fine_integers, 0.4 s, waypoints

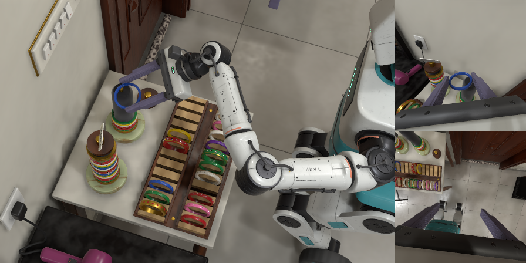R 408 -109 397, 0 0 -100, 0 -100 0, 128. L 685 257 245, 74 38 -56, 54 -83 15, 70. Base. Camera 337 941 1531, 10 -45 -89, -94 -33 6
40792,-10877,39739,-31414,2,-17,12800,68545,25680,24460,-25190,-8656,-13967,6995,0,0,0

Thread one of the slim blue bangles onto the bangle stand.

40807,-10867,39727,-31410,5,-13,12800,71248,23109,23516,-23779,-5013,-16307,6095,-54,0,2
